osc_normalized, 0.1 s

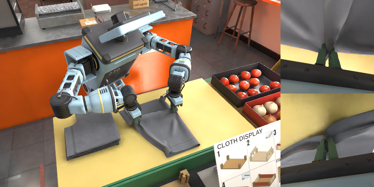R 476 -200 845, 5 14 -99, -96 28 -1, 7. L 565 14 844, 1 1 -100, -92 40 0, 9. Base. Camera 1082 -714 1702, -57 52 -64, 69 72 -3

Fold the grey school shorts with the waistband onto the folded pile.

[0.000, 0.000, 0.073, -0.010, 0.005, -0.011, 0.90, 0.004, 0.000, 0.069, 0.000, 0.000, 0.000, 0.93, 0.000, 0.000, 0.000]
